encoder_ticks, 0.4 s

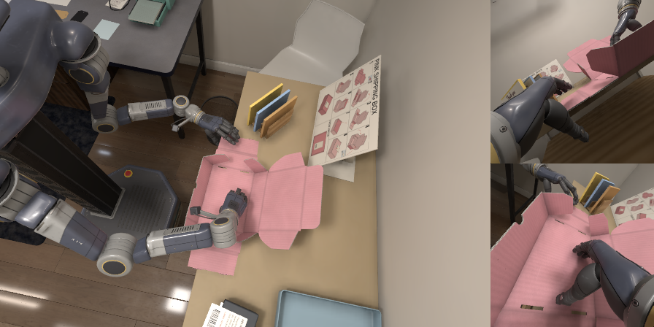R joints 13 54 -42 53 70 -82 -57, 565 -41 796, -11 6 -99, 20 98 4, 96, tips 16 -10 123, 21 106 124, 4 106 125, -13 107 122, -28 104 102. L joints 8 -9 19 94 90 -47 -87, 495 231 776, 68 -30 -67, -65 18 -74, 96, tips 15 12 123, 21 -106 124, 4 -107 125, -13 -107 122, -28 -104 102. Torso joints 507. Base. Camera 612 -302 1753, -2 42 -91, 98 19 7
2199,2665,1565,2652,2846,1120,1401,96,16,-10,123,21,106,124,4,106,125,-13,107,122,-28,104,102,2139,1950,2259,3113,3070,1511,1055,96,15,12,123,21,-106,124,4,-107,125,-13,-107,122,-28,-104,102,507,0,0,2048

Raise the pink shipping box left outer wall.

2192,2662,1559,2627,2841,1120,1392,86,14,-8,123,21,106,124,4,101,127,-13,107,122,-28,104,102,2136,2008,2266,3123,2993,1496,1150,96,15,13,123,22,-106,124,4,-107,125,-13,-107,122,-28,-104,102,506,0,0,2048
